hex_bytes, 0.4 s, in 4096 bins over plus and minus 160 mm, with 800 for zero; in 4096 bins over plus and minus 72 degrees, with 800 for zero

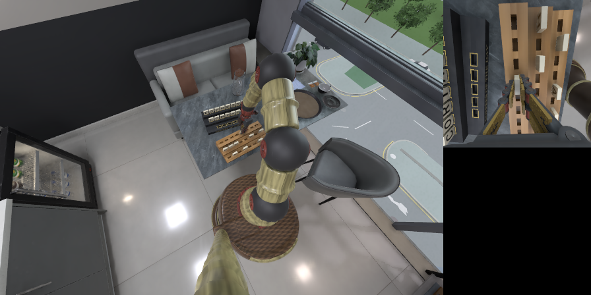R 156 938 590, 0 100 -1, 49 -1 -87, 11. Base. Camera 1017, 0 90 43, 100 0 0

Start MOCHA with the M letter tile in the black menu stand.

7F87EC73E805802815EF9800800800
